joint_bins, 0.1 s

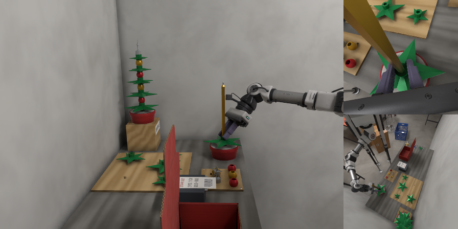R joints 65 73 -83 76 -67 73 -68, 827 -118 83, 22 68 -70, 95 -31 0, 25. Torso joints 663. Base. Camera -64 919 512, 74 -63 -24, -66 -75 -4

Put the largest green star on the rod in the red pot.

128 128 128 128 128 128 128 101 128 128 128 128
